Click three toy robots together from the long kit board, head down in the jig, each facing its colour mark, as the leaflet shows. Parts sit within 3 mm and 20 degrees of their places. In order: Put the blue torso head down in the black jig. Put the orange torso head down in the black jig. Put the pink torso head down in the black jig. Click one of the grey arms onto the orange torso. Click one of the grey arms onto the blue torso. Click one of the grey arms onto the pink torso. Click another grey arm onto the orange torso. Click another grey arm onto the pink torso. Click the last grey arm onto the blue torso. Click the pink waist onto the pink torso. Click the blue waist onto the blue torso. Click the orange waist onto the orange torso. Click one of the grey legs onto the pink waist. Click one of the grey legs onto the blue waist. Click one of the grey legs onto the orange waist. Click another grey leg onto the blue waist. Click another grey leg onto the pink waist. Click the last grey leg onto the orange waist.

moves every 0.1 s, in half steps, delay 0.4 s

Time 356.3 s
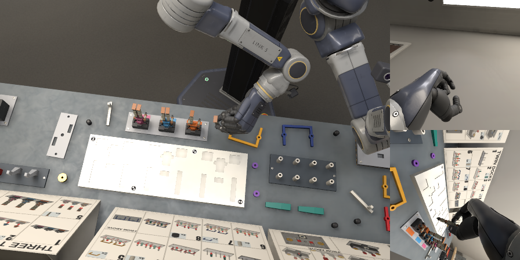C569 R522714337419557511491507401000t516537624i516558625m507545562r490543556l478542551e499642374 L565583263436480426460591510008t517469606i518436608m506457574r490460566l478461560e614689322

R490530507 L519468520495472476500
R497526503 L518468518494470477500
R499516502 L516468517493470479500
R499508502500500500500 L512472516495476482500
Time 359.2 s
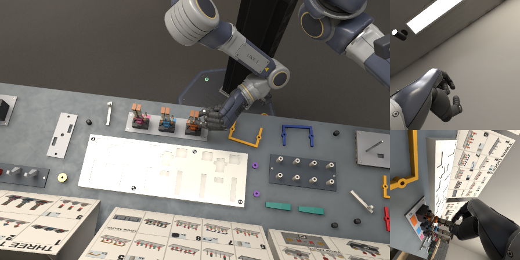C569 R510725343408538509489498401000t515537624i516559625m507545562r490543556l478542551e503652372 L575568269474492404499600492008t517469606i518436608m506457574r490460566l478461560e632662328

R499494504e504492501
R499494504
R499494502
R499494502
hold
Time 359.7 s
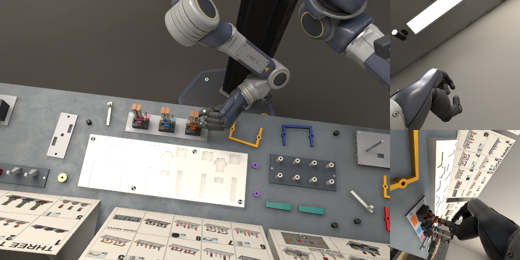C569 R510725343408538509489498401000t515537624i516559625m507545562r490543556l478542551e503652372 L575568269474492404499600492008t517469606i518436608m506457574r490460566l478461560e632663328

hold
hold
hold
R499502504t501506498i501493498
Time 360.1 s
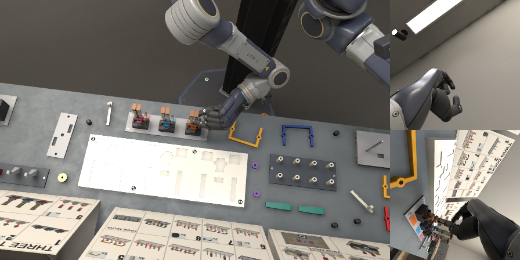C569 R510724343408538509489498401000t515537624i516558625m507545562r490543556l478542551e503651372 L575568269474492404499600492008t517469606i518436608m506457574r490460566l478461560e632662328

R499504504t501500500i500499500
R499504502t500498500i500502500
Rt500497500i500503500
Rt500497500i500504500
Rt500494500i499505500m500500502r500499502l500499501
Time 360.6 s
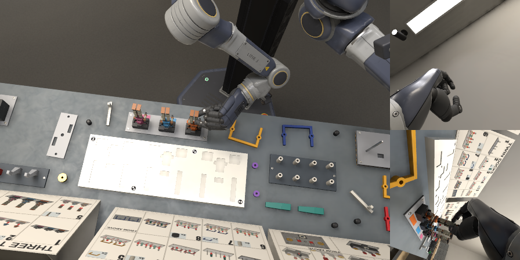C569 R510724344408538509489498401000t515537624i516559626m507545562r490543556l478542551e503651372 L575568269474492404499600492008t517469606i518436608m506457574r490460566l478461560e632662328

R501498504i499502500m500497504r500500504l501498504
R503496503t500497500i499501500m500499505r500499504l500499503
R510490501m500499508r500498506l501498505
R518482501r500498505l500500503
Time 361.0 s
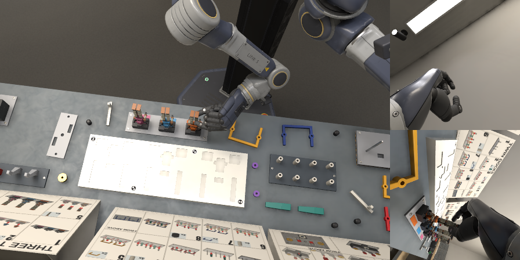C569 R510725343408538509489498401005t515533625i516562626m507545562r490543556l478542551e504652372 L575568269474492404499600492008t517469606i518436608m506457574r490460566l478461560e632662328

R529476500r500499504l500500503
R535474495m500500502r500500502l500500502
R528484475499500496500m500500502r500500502
R519500449499496489500e506496502
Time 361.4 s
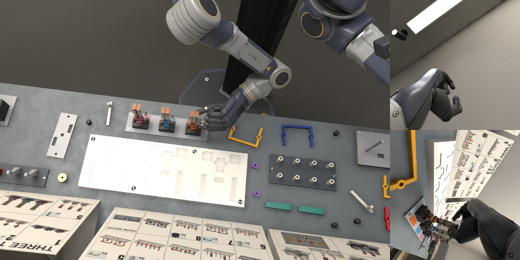C569 R512724343408538509489498401010t515529625i515565626m507543569r490541562l478540556e504651372 L575568269474492404499600492008t517469606i518436608m506457574r490460566l478461560e632662328

R509506424499494483500l501500501e496494501
R505502410496492476500
R485484423494494471500
R462466443490496470500l500499501
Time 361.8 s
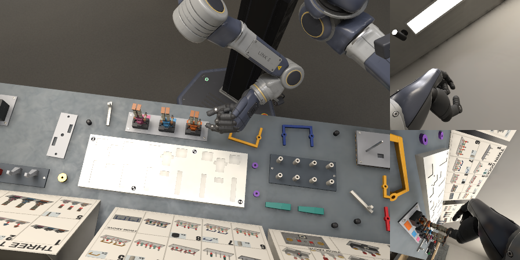C569 R518720339409541509489498401009t515529625i515564626m507543573r490540565l478540558e508650373 L576568269474491404499600492008t517469606i518436608m506457574r490460566l478461560e632662328

R446454462485508481500e442464506
R439450474479520492500e469474506
R434446483478526498500e473476507
R430444488478526496500e466474509
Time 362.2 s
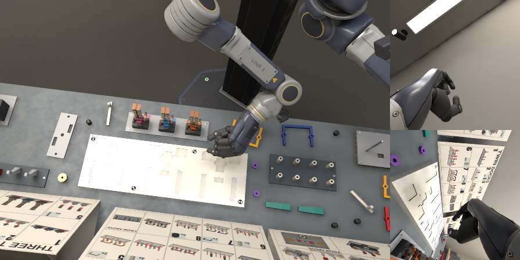C569 R517719321417556504493497400009t515529625i515564626m507543574r490540566l479540559e503648373 L576568269474492404499600492008t517469606i518436608m506457574r490460566l478461560e632662328

R437450488484520491500e461472512
R450460486489510488500
R471476492494504492500
hold
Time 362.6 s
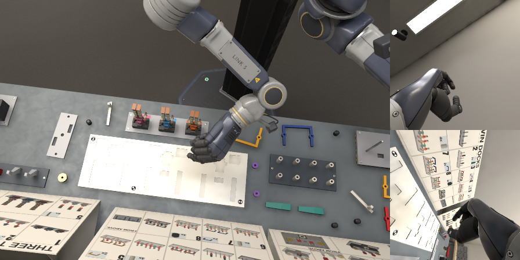C569 R504708315422562507478483404009t515529625i515564626m507543574r490540566l478539560e493641374 L575567269474492404499600492008t517469606i518436608m506457574r490460566l478461560e632662328

hold
R501498502
hold
hold
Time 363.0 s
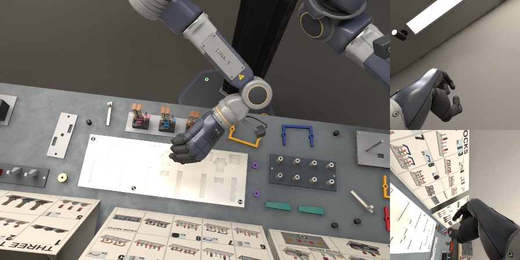C569 R495702312427568508469478407009t515529625i515564626m507543574r490540566l478539560e485636377 L575567269474492404499600492008t517469606i518436608m506457574r490460566l478461560e632662328

hold
hold
hold
hold
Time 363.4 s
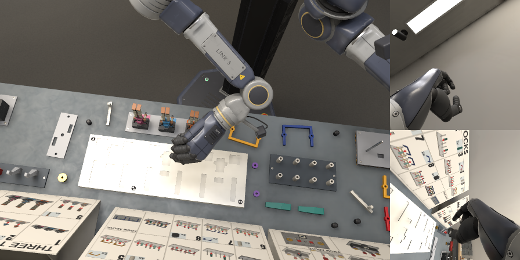C569 R495702312427568508470478407009t515529625i515564626m507543574r490540566l478539560e485636377 L576568269474492404499600492008t517469606i518436608m506457574r490460566l478461560e632663328

hold
hold
hold
hold
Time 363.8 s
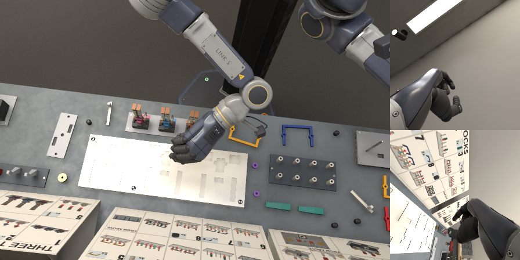C569 R495702312427568508470478407009t515529625i515564626m507543574r490540566l478539560e485636377 L575568269474492404499600492008t517469606i518436608m506457574r490460566l478461560e632662328

hold
hold
hold
hold
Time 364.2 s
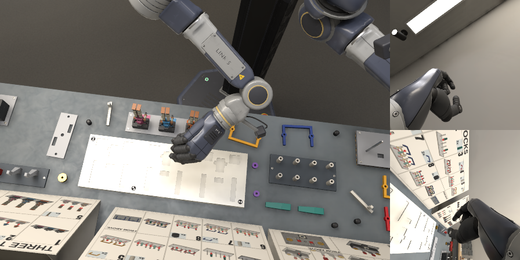C569 R495702312427568508470478407009t515529625i515564626m507543574r490540566l478539560e485636377 L575568269474492404499600492008t517469606i518436608m506457574r490460566l478461560e632662328

done
